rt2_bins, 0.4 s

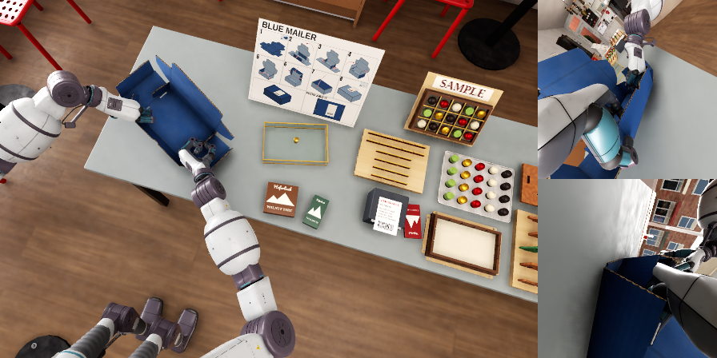R 772 -78 842, 93 -4 -38, 4 100 -2, 0, tips 27 43 135, 27 66 138, 9 56 78. L 768 141 903, 32 -3 -95, -8 99 -6, 20, tips 23 -29 134, 26 -83 136, 9 -54 93. Base. Camera 377 -411 1936, 29 6 -96, 29 -96 2

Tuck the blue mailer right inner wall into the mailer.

0 128 128 128 128 128 128 255 127 128 128 128 127 127 128 128 128 142 134 114 133 123 101 217 128 128 128 128 128 128 128 128 128 128 128 128
